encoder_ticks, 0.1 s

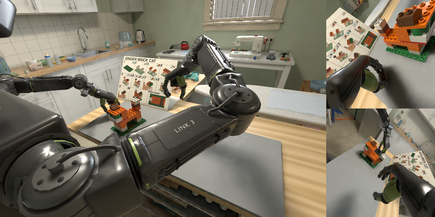R joints 95 33 -77 68 119 -84 -53, 539 -121 196, -1 1 -100, -3 100 1, 46, tips 15 16 124, 24 77 126, 6 77 125, -10 40 66, -22 39 59. L joints 84 69 -92 108 86 -45 0, 489 260 42, 3 -2 -100, -77 63 -3, 26, tips 15 -26 124, 24 -67 126, 6 -68 125, -10 -40 65, -21 -40 58. Torso joints 374. Base. Camera 0 -407 490, 72 47 -51, 52 -86 -6
3125,2422,1177,2826,3396,1088,1442,46,15,16,124,24,77,126,6,77,125,-10,40,66,-22,39,59,3008,2834,1003,3276,3023,1538,2047,26,15,-26,124,24,-67,126,6,-68,125,-10,-40,65,-21,-40,58,374,0,0,2048

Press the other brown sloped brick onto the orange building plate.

3126,2423,1177,2827,3396,1088,1442,46,15,15,124,24,77,126,6,78,125,-10,40,65,-21,39,59,3050,2835,1028,3325,2988,1475,2157,11,20,-64,108,21,-48,119,5,-51,117,-10,-40,62,-21,-40,56,374,0,0,2048
